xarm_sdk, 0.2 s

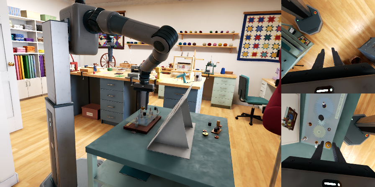R 315 -373 68, 0 0 -100, -55 84 0, 37. L 440 279 339, 0 0 -100, 21 98 0, 31. Base. Camera -433 -1224 442, 63 74 -24, 77 -64 4
right.set_servo_cartesian([314.9, -372.6, 67.6, 179.9, -0.2, -146.8])
right.set_gripper_position(246)
left.set_servo_cartesian([440.0, 279.4, 338.8, 179.8, -0.1, 168.0])
left.set_gripper_position(203)
base.move(0.0, 0.0, 0.0)

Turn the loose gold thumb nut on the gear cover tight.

right.set_servo_cartesian([314.9, -372.4, 67.6, 179.8, -0.2, -146.3])
right.set_gripper_position(0)
left.set_servo_cartesian([439.7, 279.2, 339.0, 179.8, -0.1, 168.0])
